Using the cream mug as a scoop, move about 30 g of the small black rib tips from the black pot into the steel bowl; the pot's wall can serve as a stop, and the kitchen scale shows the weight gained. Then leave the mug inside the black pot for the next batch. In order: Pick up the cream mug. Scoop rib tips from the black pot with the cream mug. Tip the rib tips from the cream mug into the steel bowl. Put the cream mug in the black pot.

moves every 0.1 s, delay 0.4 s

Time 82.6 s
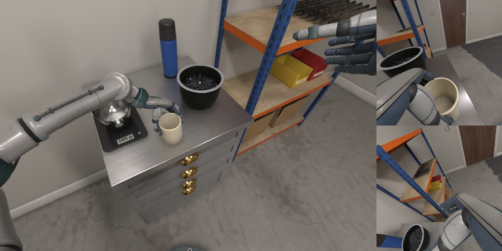C551 R558539334448548570585536538093t515490622i521603619m504605623r487605619l472601598e621555251 L486625357526591467422500438073t514497623i521407622m504411623r488409620l472409604e397580293

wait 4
L499499499t504453487i499524501
L499496499
L500491500
L502487501501497499500t505454488i499523501
L504488501501492500500t505455488
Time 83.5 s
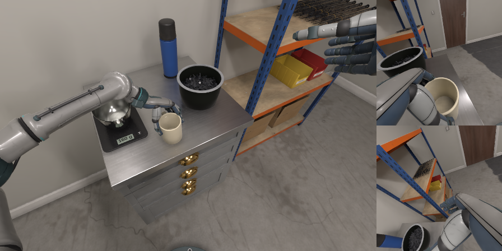C551 R558539334448548570585536538093t515490622i521603619m504605623r487605619l472601598e621555251 L486624357526591467422500438073t515497623i522407622m504411623r488414620l472413605e397580293

L505490501500486500500m500514499e495496495
L507492501500480500500t505455489
L510495502501475500500t504456489i499522502
L512497502501471500500
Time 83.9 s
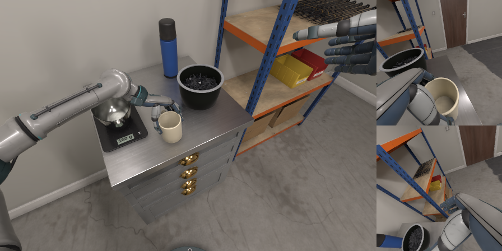C551 R558539334448548570585536538093t515490622i521603619m504605623r487605619l472601598e621555251 L486622357527591467423500436073t514497623i521407622m504411623r488414620l472413605e397578293

L513498501500470500500e501489501
L513498501500469499500t505452487i499527502e505493505
L513499501500468499500t505450486
L513499502501470500500i499527501
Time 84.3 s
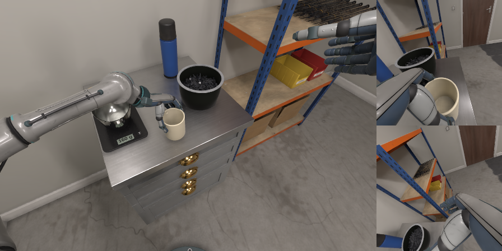C551 R558539334448548570585536538093t515490622i521603619m504605623r487605619l472601598e621555251 L489619358535591476444500417073t515497623i521407622m504411623r488414620l472413605e395575290

L512500502501473500500m501514498
L510502502501477500500
L507504501500483500500
L505506501500489500500t504452487i500523501
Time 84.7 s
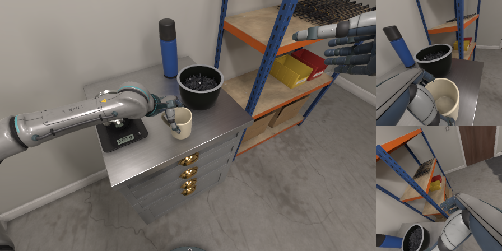C551 R558539334448548570585536538093t515490622i521603619m504605623r487605619l472601598e621556251 L495619359542590494488499401074t515498623i521405622m504412623r488414620l472413605e396571292

L502508501500495500500t504454488i500522501
L500509499t504455489i500521502m500514499
L500508499t504456489m500513499
L500505500
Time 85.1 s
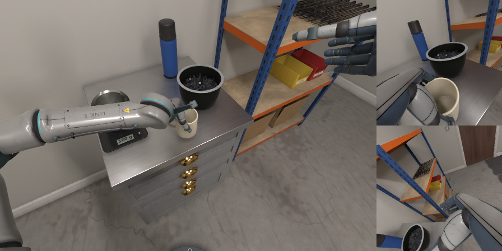C551 R558539334448548570585536538093t515490622i521603619m504605623r487605619l472601598e621556251 L499621360541591509522500402072t515497623i520408622m504411623r488414620l472413605e403569298

Lt504452487i499526501m500514498
Lt504451486i499527501
Lt504450485i499528501
Lt504451486i500524501m500515498
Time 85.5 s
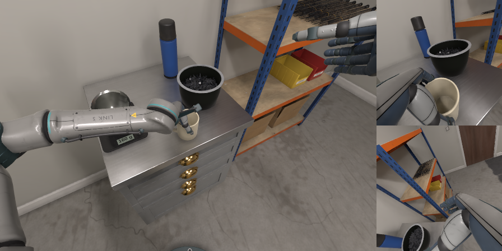C551 R558539334448548570585536538093t515490622i521603619m504605623r487605619l472601598e621556251 L500624360541590511526500403074t515498623i521405622m504412623r488414620l472413605e405570300

L500500499t502474497i500512502m500508500
Lt500501500i500501500m500501500
Lt500502500i500499500m500498500r500498500l500498499
L500500500t500503500i500499500m500495500r500495500l500496499
Lt500507499i500495499m500489500r500489500l500492497
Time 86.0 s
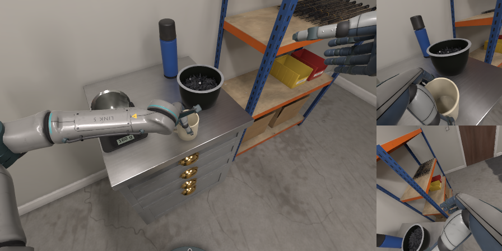C551 R558539334448548570585536538093t515490622i521603619m504605623r487605619l472601598e621556251 L500625361541591511526500403073t515497623i520407622m504411623r488414620l472413605e405570300

Lt500513498i500488496m500485500r500486501l501491496
L500500500500499500500t500511498i501489496l501492496
Lt500504499i501492497r500494500l500492496
Lt500498500i501500500r500495499
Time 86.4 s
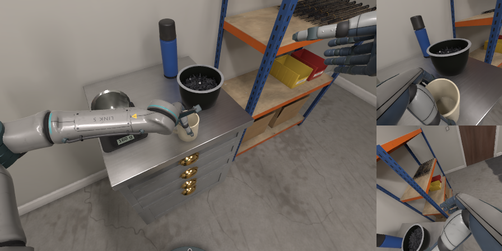C551 R558539334448548570585536538093t515490622i521603619m504605623r487605619l472601598e621556251 L500625361541591511526500403082t515503623i521404621m504408623r487411620l472411604e405570300

Li500503502
Li500504502
hold
L500497499
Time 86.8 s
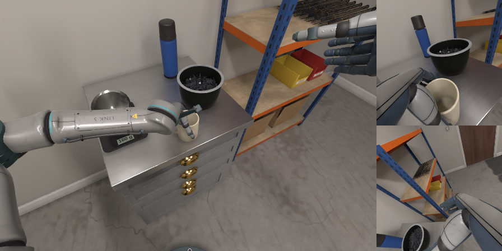C551 R558539334448548570585536538093t515490622i521603619m504605623r487605619l472601598e621556251 L500625361541591511527500404093t515513621i521392617m504395623r487398621l472400599e405570300

L500490500e499499499
L500483500e497498498
L499480500500501498500e496493496
L498481500501501495500e492494493
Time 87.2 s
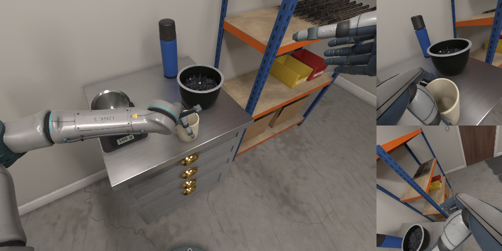C551 R558539334448548570585536538093t515490622i521603619m504605623r487605619l472601598e621556251 L500625361541591511527500404093t515510622i521396619m504395623r487395620l472398598e405570300

L496485500501502492500e486501489
L494490500502503487500e480510484
L491496499503504482500
L490502499503505479500
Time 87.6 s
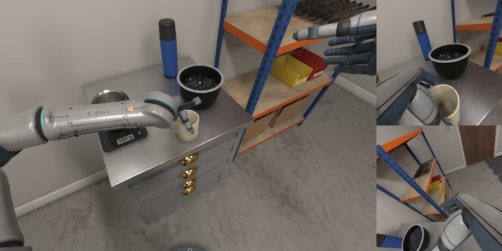C551 R558539334448548570585536538093t515490622i521603619m504605623r487605619l472601598e621555251 L500617361543590511526500403093t515510622i521396619m504395623r487395620l472398598e404568299

L490505500504506476500
L490506500504506475500
L490507500504506475500
L491507500504505476500
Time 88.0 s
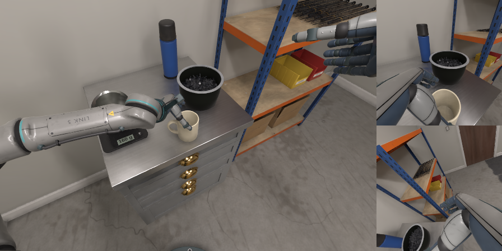C551 R558540334448548570585536539093t515490622i521603619m504605623r487605619l472601598e621556251 L498614360562578512521498402093t515510622i521396619m504395623r487395620l472398598e396572292

L492506499503505478500
L493506499503505480500
L494505499502504483500
L496504500501503488500
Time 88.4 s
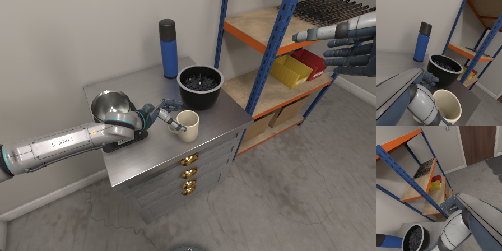C551 R558540334448548570585536539093t515490622i521603619m504605623r487605619l472601598e621556251 L494615361587549509511498401093t515510622i521396619m504395623r487395620l472398598e387580281

L498501501501501494500
hold
hold
L501500500
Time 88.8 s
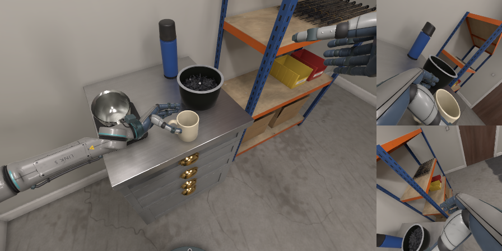C551 R558540334448548570585536539093t515490622i521603619m504605623r487605619l472601598e621556251 L491617360597524504505499400093t515510622i521396619m504395623r487395620l472398598e386591274

L502504500
L504511501
L506515501
L509517501
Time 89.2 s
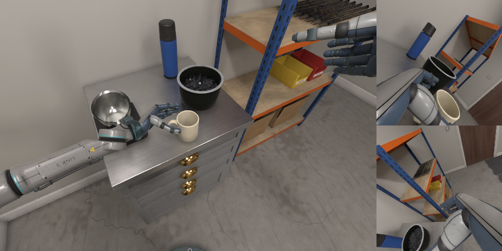C551 R558540334448548570585536538093t515490622i521603619m504605623r487605619l472601598e621556251 L491617360598521504504500400093t515510622i521396619m504395623r487395620l472398598e386594273

L510516501
L512514501
L512511501
L511508501e508515502
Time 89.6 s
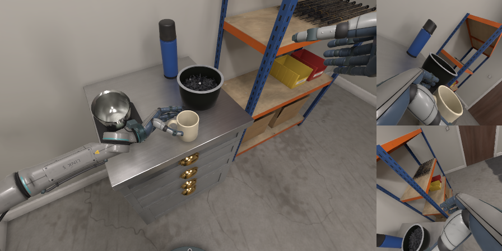C551 R558540334448548570585536538093t515490622i521603619m504605623r487605619l472601598e621556251 L493622361598520504504500400093t515510622i521396619m504395623r487395620l472398598e387597274

L510506500e507514501
L509504500e506511501
L506502500e505507501
Le502503500
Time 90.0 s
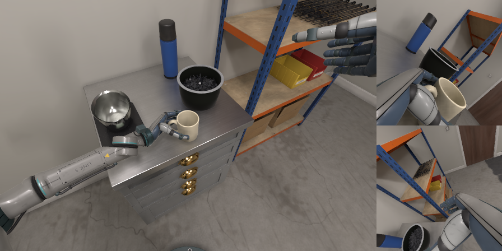C551 R558540334448548570585536538093t515490622i521603619m504605623r487605619l472601598e621556251 L498627361598520504504500400093t515510622i521396619m504395623r487395620l472398598e391604275

L501501500
hold
hold
hold
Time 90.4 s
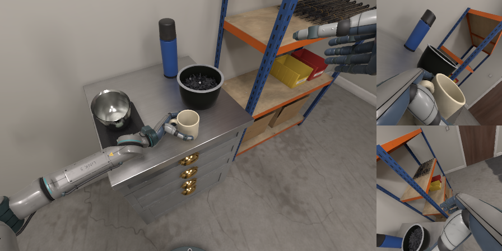C551 R558539334448548570585536538093t515490622i521603619m504605623r487605619l472601598e621555251 L502628361598520504504500400093t515510622i521396619m504395623r487395620l472398598e394608276

Lt500487500i500511503m500512500r500512500l500508504
hold
Lt500488500i500510503m500511500l500508504
Lt500488500i500497499m500511500r500508499l500506503
Lt500496501m500511500r500510499l500506503
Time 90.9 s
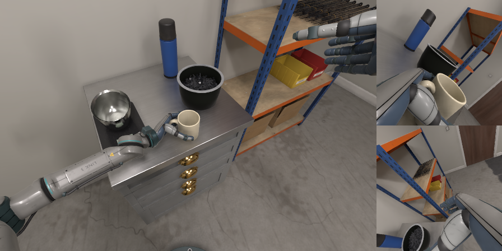C551 R558539334448548570585536538093t515490622i521603619m504605623r487605619l472601598e621555251 L502628361598520504504500400093t515510622i521396619m504395623r487395620l472398598e394609276

Lt500501500m500511500r500511500l500509503
Lt500492500i499506501m500501499r500501500l500501500
Lt501470497i499516503m500503499r500497500
Lt503452491i499524503m500507499r500495500
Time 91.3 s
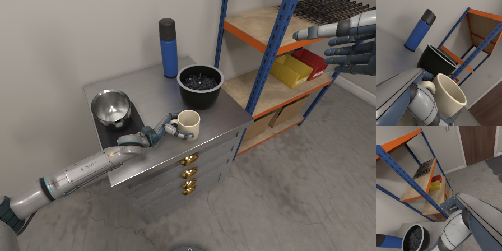C551 R558539334448548570585536538093t515490622i521603619m504605623r487605619l472601598e621555251 L502628361598520504504500400076t515497622i522403621m504410623r487409620l472408603e394609276

Lt503453490i500522502m500513499r500506500
Lt503454488i500526501m500516498l500502501
Lt503454488i500527501r500506500
Lt503453487i499525501r501506500
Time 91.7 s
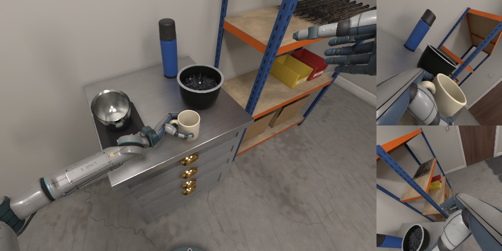C551 R558539334448548570585536538093t515490622i521603619m504605623r487605619l472601598e621555251 L502628361598520504504500400073t515496622i521406622m504410623r487410619l472411604e394609276

hold
hold
hold
hold
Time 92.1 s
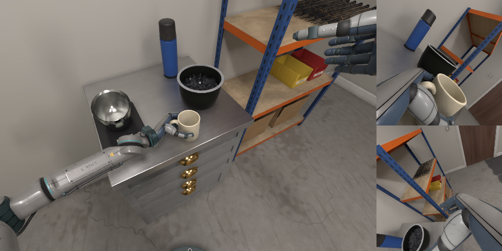C551 R558539334448548570585536538093t515490622i521603619m504605623r487605619l472601598e621555251 L502628361598520504504500400071t515496623i521409622m504411623r487411619l472412605e394608276

hold
L500495500
L500487500
L500477501
L500471501501500502500
L500467504502501505500
L500465508503501509500e496470515
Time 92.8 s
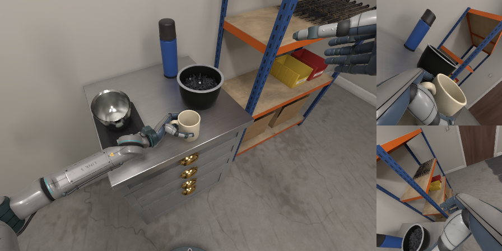C551 R558539334448548570585536538093t515490622i521603619m504605623r487605619l472601598e621555251 L502628361598521504504500400071t515496623i520409622m504411623r488411619l472413605e394608276

L501465514505502514500i500521501r500506500e499465519
L502465518507502519500e504462523
L502466521508502523500
L502467523509503524500
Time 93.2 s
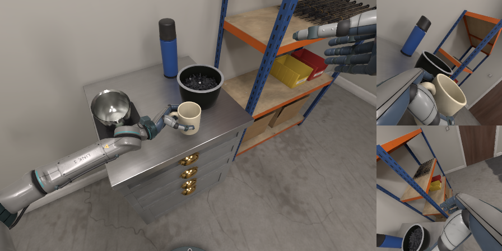C551 R558539334448548570585536538093t515490622i521603619m504605623r487605619l472601598e621555251 L502616362597524504504501400071t515496623i520409622m504411623r488411619l472413605e392601278

L503469523509503525500
L503472522509503525500
L503475522510503525500
L504476523510503526500
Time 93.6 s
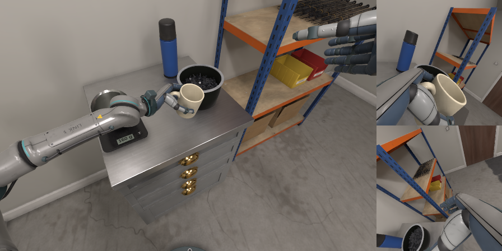C551 R558539334448548570585536538093t515490622i521603619m504605623r487605619l472601598e621555251 L502603369587549505499511401071t515495623i520408622m504411623r487411619l472413605e393586287

L505479522509502525500e528479520
L505482522509502525500e529482518
L504486522510502525500
L504488522510503525500t501453486i501522501
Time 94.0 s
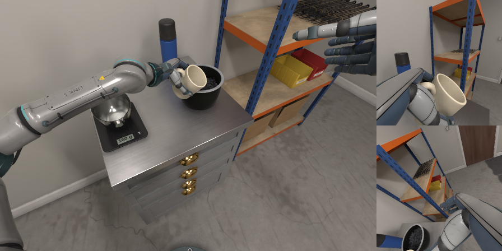C551 R558539334448548570585536538093t515490622i521603619m504605623r487605619l472601598e621555251 L503592379564577510487523403071t515495623i520408622m504411623r487411619l472413605e401573297

L504491522509503525500
L505493522509502525500e534486511
L505496521510502525500e532492509
L505499521510503526500
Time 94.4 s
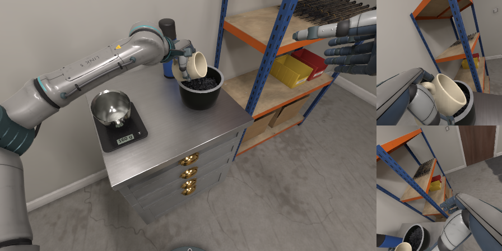C551 R558539334448548570585536538093t515490622i521603619m504605623r487605619l472601598e621555251 L504586390531593520473529408071t516496623i520408622m504411623r487411619l472413605e414565305

L504502521509503525500
L504504522510503525500
L504507521510503524500
L504509519509503523500e531505505
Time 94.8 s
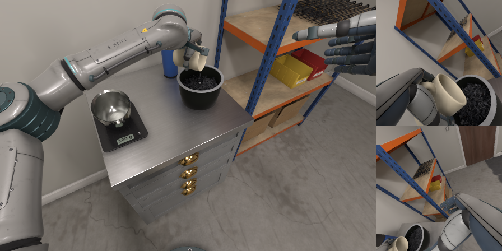C551 R558539334448548570585536538093t515490622i521603619m504605623r487605619l472601598e621555251 L505583400496594532458528413071t515495623i521408622m504411623r487411619l472413605e428558309

L504510518508502521500e529509503
L503510515507502518500
L502506510505502512500
hold
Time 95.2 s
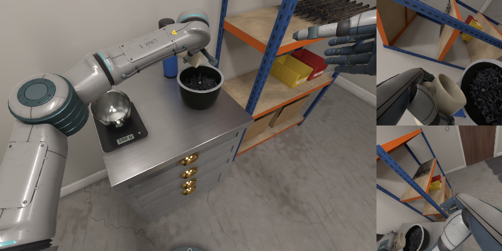C551 R558539334448548570585536538093t515490622i521603619m504605623r487605619l472601598e621555251 L505585410464581546445521419071t515495623i521408622m504411623r487411619l472413605e443556311

hold
hold
hold
L501509500501500501500
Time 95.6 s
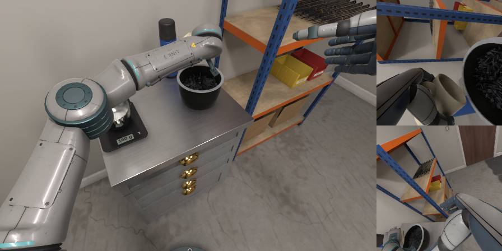C551 R558539334448548570585536538093t515490622i521603619m504605623r487605619l472601598e621555250 L506588417446564555438513423071t515495623i521408622m504411623r487411619l472413605e453559312

L501518499502499503500
L501524499502499504500
L501526499502499504500
L502527498502500503500e503514503
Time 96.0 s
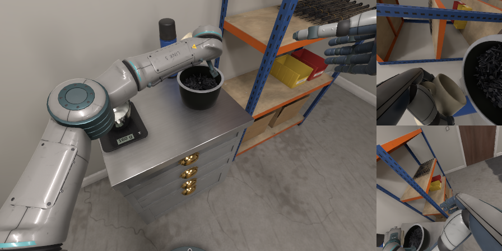C551 R558539334448548570585536538093t515490622i521603619m504605623r487605619l472601598e621555251 L506588417446563555438513423071t515495623i521408622m504411623r487411619l472413605e453559312

L503525498501500503500
L504523497
L505519496500500499500
L505518496499500497500
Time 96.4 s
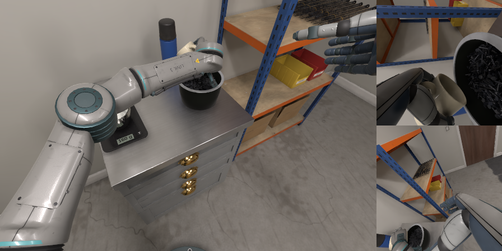C551 R558539334448548570585536538093t515490622i521603619m504605623r487605619l472601598e621555251 L506598417442559556438512422071t515495623i521408622m504411623r487411619l472413605e455563313

L505516497498500497500
L506516496497500496500i499521501m501515499r500507501
L506516496496500494500
L506516496496500493500
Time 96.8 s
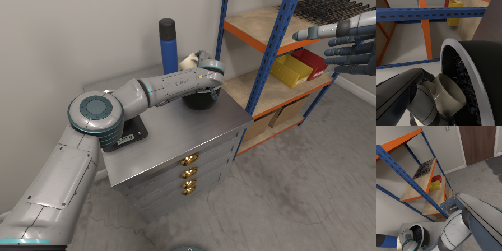C551 R558539334448548570585536538093t515490622i521603619m504605623r487605619l472601598e621555251 L508609416441557556438512423071t515495623i522408622m504411623r487411619l472413605e456568313

L507516496495500492500r500506500e498510500
L506517496494500491500
L505517497494500490500
L505516497493500489500t507449483i499529500m500521497l500505501
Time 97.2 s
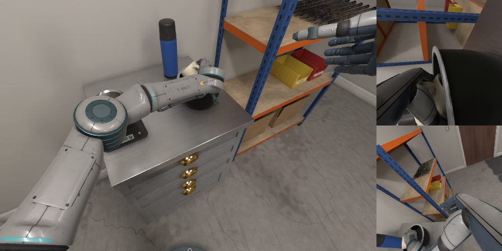C551 R558539334448548570585536538093t515490622i521603619m504605623r487605619l472601598e621555251 L510616415445564554439513422071t515495623i521408622m505410623r487411620l472413605e457571313

L505515497492500488500l500501500
L505513497492500487500
L504512498492501486500t508449483l501498499
L504511498492501485500l501497499
